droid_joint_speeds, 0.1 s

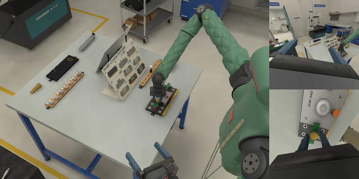R joints -66 111 27 124 -108 52 137, 526 -443 83, 0 0 -100, -99 -14 0, 36. L joints 30 45 22 142 -89 71 -8, 527 305 693, 65 -76 -7, -74 -61 -30, 110. Torso joints 886. Base. Camera 468 743 1491, 12 -66 -74, -99 -15 -3

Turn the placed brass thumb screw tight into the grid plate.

[0.25, 0.24, -0.40, 0.00, 0.05, -0.27, -1.82, 0.67, -0.02, -0.01, 0.01, 0.00, 0.00, 0.00, -0.01, 0.00, 0.006, 0.000, 0.000, 0.00]
